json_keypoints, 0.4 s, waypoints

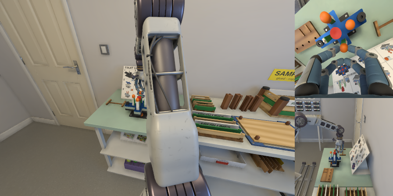R 735 -395 167, -1 0 -100, 100 -5 -1, 17, tips 19 -16 147, 18 17 147, -18 6 143, -18 -6 144. Base. Head -52 31. Camera 295 119 511, 52 -68 -51, -79 -61 0
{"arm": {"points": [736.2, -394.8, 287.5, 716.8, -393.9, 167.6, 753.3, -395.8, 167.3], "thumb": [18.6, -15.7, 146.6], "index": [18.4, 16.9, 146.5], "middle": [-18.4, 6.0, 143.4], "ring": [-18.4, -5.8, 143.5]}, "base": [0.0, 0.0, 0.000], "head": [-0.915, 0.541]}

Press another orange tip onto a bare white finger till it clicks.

{"arm": {"points": [735.4, -395.5, 282.6, 723.5, -395.0, 162.7, 745.1, -396.2, 162.5], "thumb": [18.5, -3.5, 142.0], "index": [18.4, -0.4, 139.9], "middle": [-18.4, -2.1, 139.6], "ring": [-18.4, 2.3, 139.7]}}
